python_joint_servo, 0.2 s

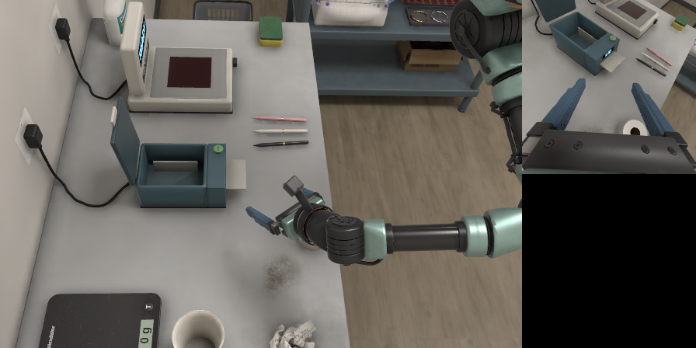R joints -64 69 111 107 65 54 71, 367 -152 154, -19 -76 -62, -98 18 8, 80. Torso joints 781. Camera 792 158 1008, -44 -35 -83, -68 73 5
arm.servo_j([-1.120, 1.208, 1.941, 1.868, 1.136, 0.950, 1.248])
arm.gripper.move(0.080)
torso.move(0.781)

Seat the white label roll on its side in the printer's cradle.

arm.servo_j([-1.209, 1.161, 1.956, 1.746, 1.053, 1.143, 1.542])
